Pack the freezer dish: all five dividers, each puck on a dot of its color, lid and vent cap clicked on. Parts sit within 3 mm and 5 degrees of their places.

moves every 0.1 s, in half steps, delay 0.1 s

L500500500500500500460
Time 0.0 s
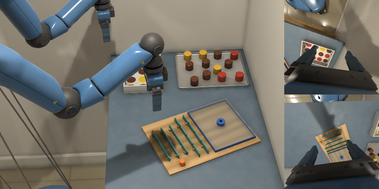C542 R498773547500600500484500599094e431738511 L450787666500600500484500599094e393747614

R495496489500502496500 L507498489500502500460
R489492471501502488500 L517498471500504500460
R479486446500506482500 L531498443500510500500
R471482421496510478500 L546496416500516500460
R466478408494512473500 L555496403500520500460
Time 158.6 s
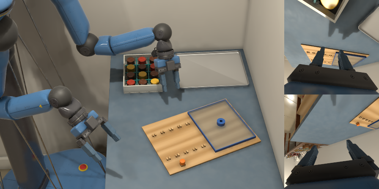C542 R460790507563564457557500582094e352781557 L519816605514589457593503536045e435784645

L587500434502464500500
L587500434502464498500
L587500434502466498500
L589502432502470498500
L589502432500472498500
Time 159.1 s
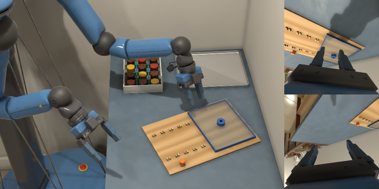C542 R460790507563564457557500582094e352781557 L543816586526590466577501564045e453775634

L580508437500476496500
L571518446500480496500
L548524464500486498500
L521524486500492498500
L506518499
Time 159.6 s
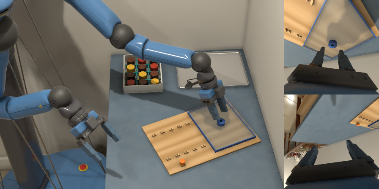C542 R460790507563564457557500582094e352781557 L562819570534590473562500578045e471757621

hold
L500502502
hold
hold
hold
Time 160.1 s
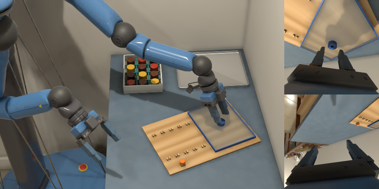C542 R459790507563564457557500582094e352781557 L563822570535590473561500579045e472755620

L500514502
L500528502498500500500
L500528502
L500522500
L500512500
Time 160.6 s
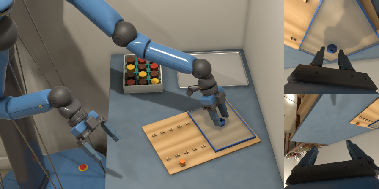C542 R459790507563564457557500582094e352781557 L563827570535590473561500579045e473754620

L500504500
hold
L500500502500500500460
L500500502500500500460
L500500500500500502460
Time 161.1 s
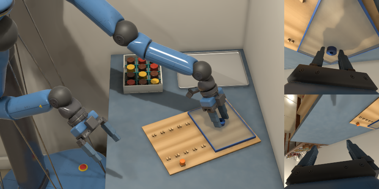C542 R459790507563564457557500582094e352781557 L563828570535590473561500579045e474753619

hold
L500498500500500500462
hold
hold
hold
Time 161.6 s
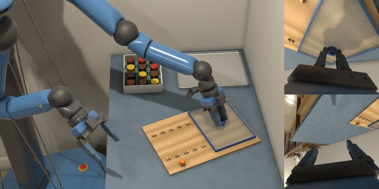C542 R460790507563564457557500582094e352781557 L563828570534590473561501579032e474753619

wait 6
L500478500
L498454502
L485440515500502500500
L471432529500504500500
L451446552500506498500
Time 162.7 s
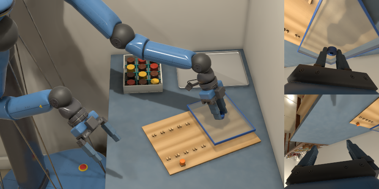C542 R460790507563564457557500582094e352781557 L561818572534590472562500578032e470758621

L431472572500510498500
L420492585500512500500
L417498589498512500500
L418500587498512500500
L418500587500512500500
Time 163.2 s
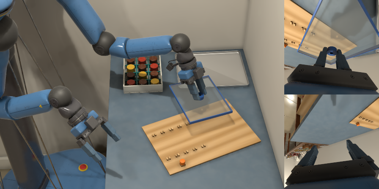C542 R460790507563564457557500583094e352781557 L542812593533589468569500572032e451776635

L418500587500514500500
L418500587500514498500
L418498587500514498500
L418498587498514498500
L418500587498514498500
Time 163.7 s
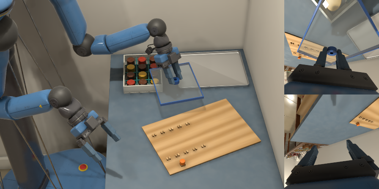C542 R460790507563564457557500582094e352781557 L520811617530588464578499563032e429785647

L418500587500514500500
L418500587500512500500
L418500587498510498500
L422504583498510498500
L429510576500508500500
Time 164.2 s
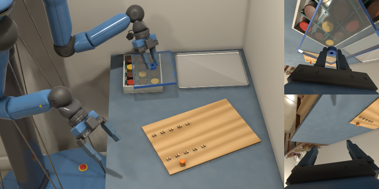C542 R460790507563564457557500583094e352781557 L497811640528587459584498554032e409787650

L446516557500506500500
L471524531
L489522513
hold
hold
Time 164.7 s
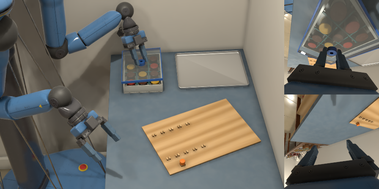C542 R459790507563564457557500582094e352781557 L487816651526587458586498550032e401787647

hold
hold
L500506502
L500514502502500498500
L500514502
L498510500
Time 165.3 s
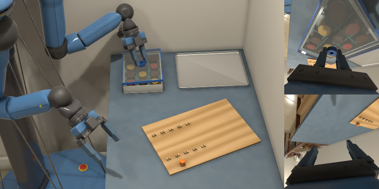C542 R460790507563564457557500582094e352781557 L488818651527587459586497550032e400787646

L498506498
L500502496502500500500
L500502496504500500500
L500504496506500501500
L502504498
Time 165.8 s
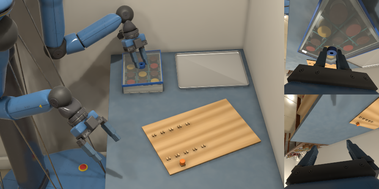C542 R460790507563564457557500582094e352781557 L487819650527588461586496550032e399787646

L504502500502500502500
L504504502499500506500
L502506502499500510500
L500508502
L500508500
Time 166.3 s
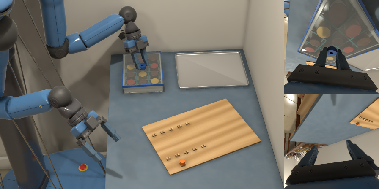C542 R460790507563564457557500582094e352781557 L488821650522590462586500550032e402787647

L500508500
L498512500
L500516500
L500522500
L500526500
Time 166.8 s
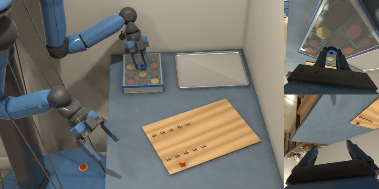C542 R459790507563564457557500582094e352781557 L488822650522590461586500550032e402787648

L498530500
L498534500
L500538500
hold
hold
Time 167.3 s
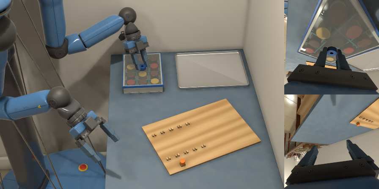C542 R459790506563564457557500582094e352781557 L488822650523589461587499550032e402787647

hold
L500522500
L500508500
L500500500
L500494500
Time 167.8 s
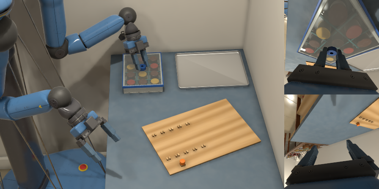C542 R459790507563564457557500582094e352781557 L488822650523589462586500550032e401787647

hold
L500492500
hold
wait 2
L500496500
L498500500500500500510
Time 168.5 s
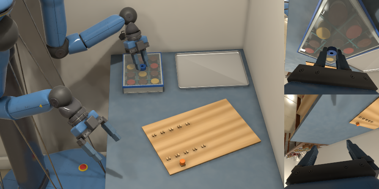C542 R460790507563564457557500582094e352781557 L488822650522590462586500550032e401787647

L498500500500500502509
hold
hold
hold
hold
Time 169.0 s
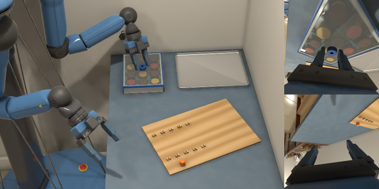C542 R459790507563564457557500582094e352781557 L488822650522590462586500550041e402787648

hold
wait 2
L500478498
L503456488
L513452451500498500500
L522462412500496500491
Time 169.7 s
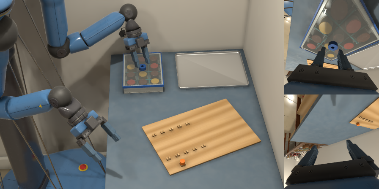C542 R459790507563564457557500582094e352781557 L489816648522590462586500551041e403787648

L531478388500494500500
L533492381498494500500
L531500378498494500500
L531500378500494500500
L533500379500492500500
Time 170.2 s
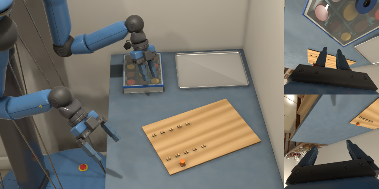C542 R459790507563564457557500582094e352781557 L497812617523590464583500555032e408787650

L534500377498492500500
L531500378498492498500
L533500379498492498500
L533500379498492500500
L533500379500492500500
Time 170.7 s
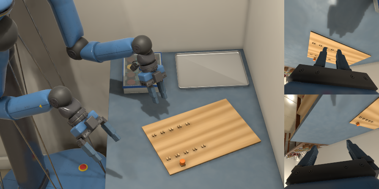C542 R459790507563564457557500582094e352781557 L506812584527590466579500562032e423786643

L533500379500492500500
L531500378498492500500
L531500378498492500500
L533500381500492500500
L533502381500494498500
